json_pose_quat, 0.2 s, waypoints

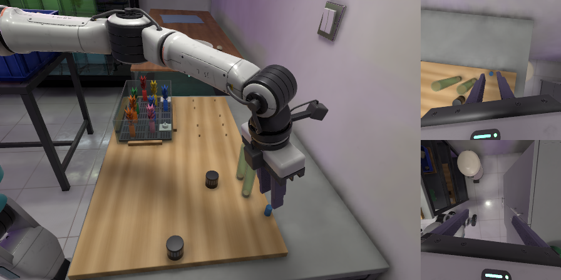R 460 -420 233, 0 0 -100, 0 -100 0, 128. L 669 158 88, 23 12 -97, 46 -89 0, 33. Base. Camera 542 -206 486, -3 81 -59, 100 8 6
{"right": {"position": [0.460, -0.420, 0.233], "rotation": [0.000, 1.000, 0.000, 0.000], "gripper": 0.128}, "left": {"position": [0.669, 0.158, 0.088], "rotation": [0.031, -0.963, -0.236, -0.125], "gripper": 0.033}, "base": [0.000, 0.000, 0.000]}

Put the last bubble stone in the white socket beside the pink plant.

{"left": {"position": [0.669, 0.159, 0.071], "rotation": [0.029, -0.963, -0.236, -0.126]}}
